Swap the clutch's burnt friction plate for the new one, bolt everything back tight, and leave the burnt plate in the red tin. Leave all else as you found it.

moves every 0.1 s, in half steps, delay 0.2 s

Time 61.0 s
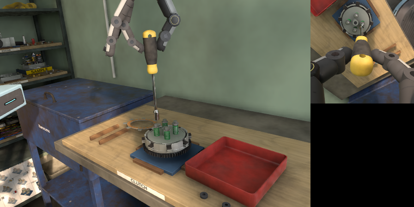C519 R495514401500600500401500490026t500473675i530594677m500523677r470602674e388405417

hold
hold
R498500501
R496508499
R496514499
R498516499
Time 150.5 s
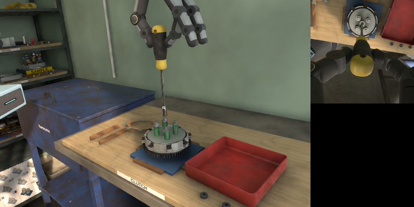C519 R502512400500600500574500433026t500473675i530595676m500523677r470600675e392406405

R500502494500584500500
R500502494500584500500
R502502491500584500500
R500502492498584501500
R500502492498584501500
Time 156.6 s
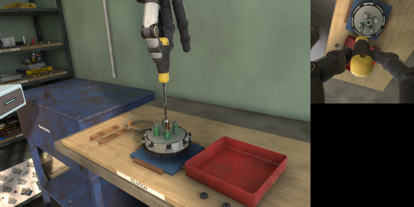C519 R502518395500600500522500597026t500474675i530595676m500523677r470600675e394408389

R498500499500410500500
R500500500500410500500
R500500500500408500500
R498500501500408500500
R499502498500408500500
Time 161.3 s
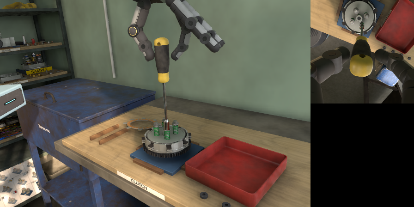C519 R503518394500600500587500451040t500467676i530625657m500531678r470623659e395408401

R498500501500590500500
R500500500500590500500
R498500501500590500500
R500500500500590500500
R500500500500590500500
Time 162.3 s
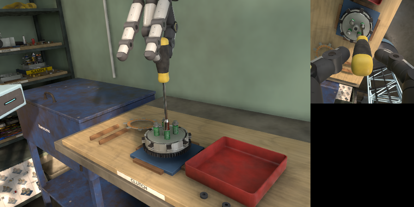C519 R502518394500600500445500416040t500467676i530625657m500531678r470623659e395407410

R501500502500590500500t500501500m500499500r500502498
R500498500500590500500t500505500m500495500
R500498500500590500500t500508500m500492500
R500500500500564500500t500501500m500497500
R498500501500528500500t500506498i500497502m500490497r500500499
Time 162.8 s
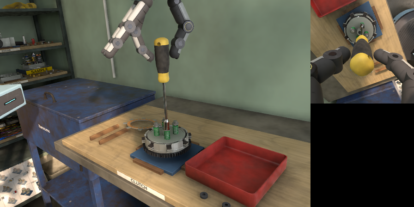C519 R502518394500600500402500483033t500471675i530625657m500527678r470622659e396408415

Rt500511497i500494505m500483494r500496503
R500500500t500514496i500492506m500480493r500493505
Ri500492506r500494505
R500500500500474500500t500514496i500492506m500480493r500496503
R499500498500438500500i500492505r500498501e496498480
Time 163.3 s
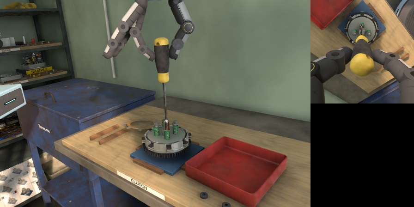C519 R502518394500600500400500495028t500473675i530617663m500524677r470611668e396408416

R499500498500416500500t500513496i500492505r500499501
R499500498500410500500i500492505m500479493
R501500502500410500500i500492505r500502499
R500500500500408500500i500492505
R499500498500408500500i500491504
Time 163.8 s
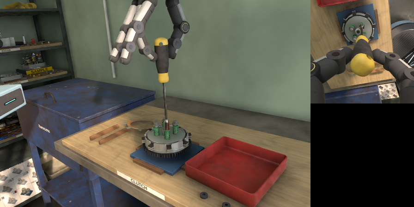C519 R502518394500600500426500433027t500474675i530605671m500524677r470607671e395408411

R500500500500410500500
R500500500500410500500i500495502
R502500499500410500500
R502500499500410500500
R500500500500410500500
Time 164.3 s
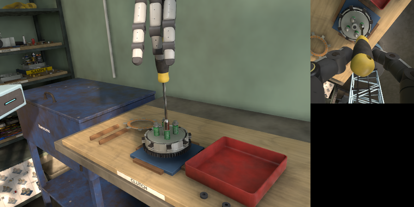C519 R502518394500600500499500400027t500474675i530595676m500524677r470608670e395407406

R500500500500410500500
R500500500500410500500
R500500500501410502500
R500500500501410502500
R500502500500410500500
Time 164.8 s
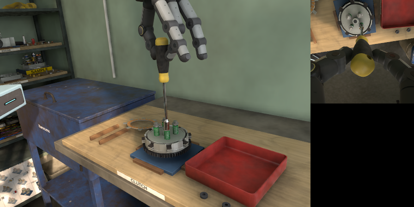C519 R502518394500600500572500431027t500474675i530595676m500524677r470608670e395407402

R500502500500410500500
R500500500500410500500
R501502502500410500500
R500502500500408500500
R500500500500408500500
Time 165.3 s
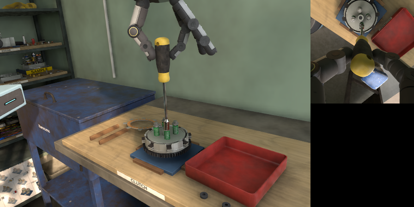C519 R502518394500600500600500505027t500474675i530595676m500524677r470608670e394407398

R500502500500410500500
R499502502500410500500
R499502502501410502500e501504475
R500502500501410502500
R501502498500410500500
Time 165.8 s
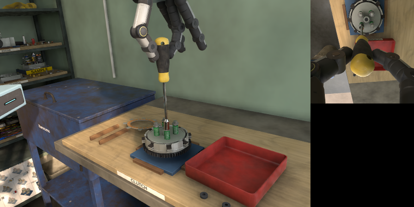C519 R502518395500600500564500577027t500474675i530595676m500524677r470608670e394408393

R500502500500410500500
R498502501500410500500
R500502500500410500500
R499502498500410500500
R500502500500410500500
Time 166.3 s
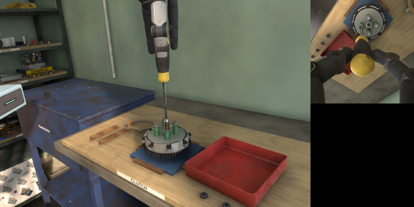C519 R502518395500600500488500599027t500474675i530595676m500524677r470608670e394409388

R500502500500410500500
R498502501500410500500
R498502501500408500500
R500502500500410500500t500512496m500481493
R500502500500436500500t500505499m500491498
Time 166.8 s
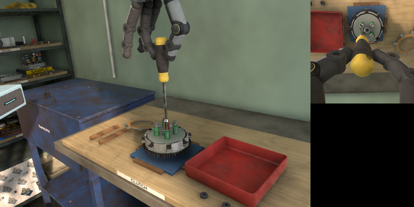C519 R502518395500600500419500559027t500474675i530595676m500524677r470608670e394410382

R500502500500470500500t500499500m500500501
Rm500501500
Rt500499500
Rm500501500
Rt500498500m500502500
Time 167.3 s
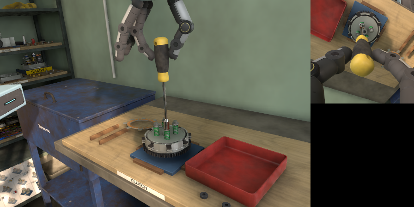C519 R502518395500600500405500532031t500472675i530595676m500526678r470608670e394410379

Rt500496500m500504500
Rt500496500
Ri500510495r500505496
Ri500517491r500508494
Ri500517490m500501500r500513490
Rt500499500i500516489r500511491
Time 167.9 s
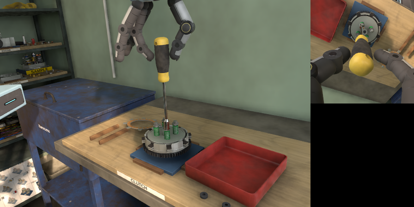C519 R502518395500600500405500533039t500468676i530600674m500530678r470610669e394410379

Ri500513490r500508493
Ri500510493r500505496
R499500498500502500500i500506495
R500500500500526500500i500503497
R500500500500562500500i500501499
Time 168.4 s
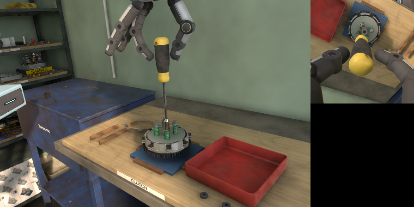C519 R502518395500600500406500533040t500467676i530623659m500531678r470624658e394410379

R501498502500584500500i500505496
R500498500500590500500i500505496
R500498500500590500500
R502500499500590500500
R502500501500590500500
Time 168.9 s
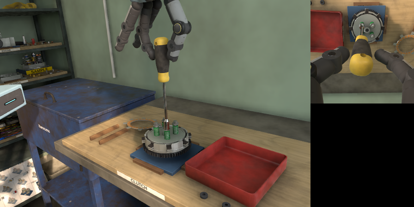C519 R502518394500600500442500581040t500467676i530625657m500531678r470624657e394409385

R502500499500590500500
R500498500500590500500
R500498500500590500500
R500500500500590500500
R500500500500590500500
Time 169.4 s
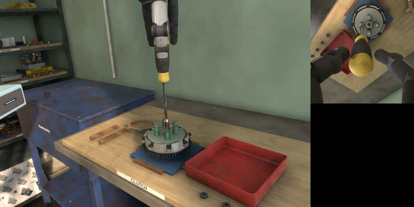C519 R502518395500600500519500598040t500467676i530623658m500531678r470624657e394408391

R500500500500590500500
R500500500500590500500
R499500498500590500500
R499500498500590500500
R500500500500590500500
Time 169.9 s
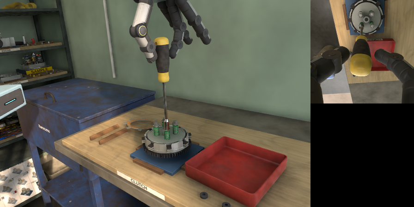C519 R502518394500600500585500553040t500467676i530623658m500531678r470624657e394408396

R500500500500590500500
R500500500500590500500
R499498498500590500500
R500498500499590498500e499498511
R500500500499590498500
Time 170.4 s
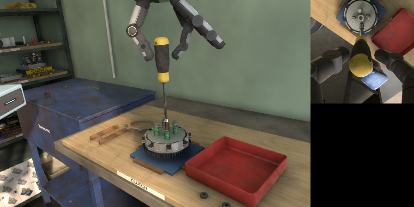C519 R502518394500600500597500474040t500467676i530623658m500531678r470624657e395408400

R499500498500590500500
R500500500500590500500
R500500500500590500500
R498500501500590500500
R498500499500590500500
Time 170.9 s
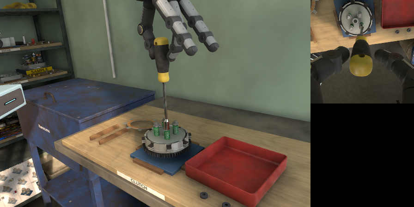C519 R503518394500600500547500412040t500467676i530623658m500531678r470624657e395407404

R500500500500590500500
R500498500500590500500
R500498500500590500500
R500500500500590500500
R498500501500590500500
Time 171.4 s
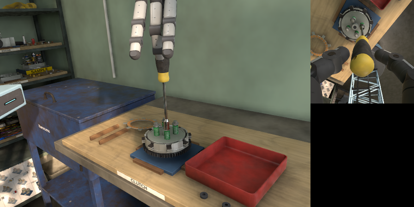C519 R502518394500600500467500406040t500467676i530623658m500531678r470624657e395408409

R498500501500590500500
R500500500500590500500t500502500m500498500
R500500500498590501500t500505500m500495500
R501500502500588500500t500508500m500491500
R499500502500564500500t500504500m500495500
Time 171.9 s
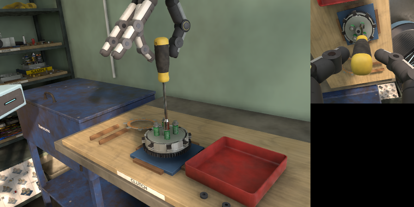C519 R502518394500600500409500460039t500468676i530623658m500530678r470624657e396408414

Rt500504500m500495500
R499500498500506500500t500503499i500501499m500495498
Rt500508497i500498502m500487495r500496503
R500500500500498500500t500513495i500494505m500479492r500493506
R500500500500472500500t500513495i500491507r500493506
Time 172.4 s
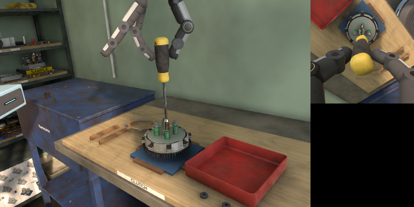C519 R502518394500600500400500496028t500473676i530623659m500524678r470624657e396408415

R500500500500438500500t500513496i500491507m500480493r500492506
R499498498500416500500i500494505r500492506
R499498498500410500500i500497502r500492506
R500498500500410500500r500492505
R500500500500410500500i500498501r500492505
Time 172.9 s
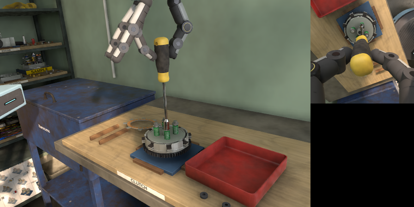C519 R502518394500600500412500453025t500474675i530610669m500523677r470613666e396408412

R500500500500410500500i500497502r500494504
R500500500500410500500i500497502r500493504
R500500500500410500500i500497502r500495502
R500500500500408500500i500499501r500498501
R502500499500410500500r500497501
